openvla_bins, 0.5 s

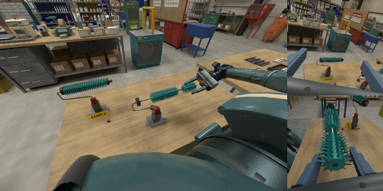R 261 -45 535, -91 42 2, -36 -79 49, 57. L -383 59 -74, 3 -64 77, 100 -1 -5, 110. Base. Head -29 44. Camera 554, 0 -72 -69

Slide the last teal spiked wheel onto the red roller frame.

109 134 123 128 128 128 121 128 128 128 128 128 128 255 128 128 128 128 128
